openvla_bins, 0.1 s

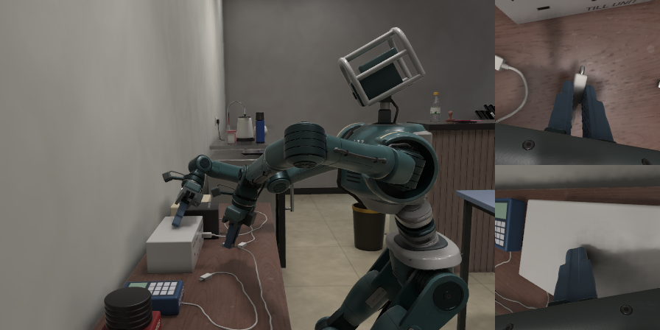R -215 173 1298, -29 82 -50, -37 39 85, 0. L -51 224 1235, -30 91 28, 41 -14 90, 11. Base. Camera 1269, -2 -99 -15

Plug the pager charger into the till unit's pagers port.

128 128 128 128 128 128 0 124 126 131 129 115 125 1 128 128 128
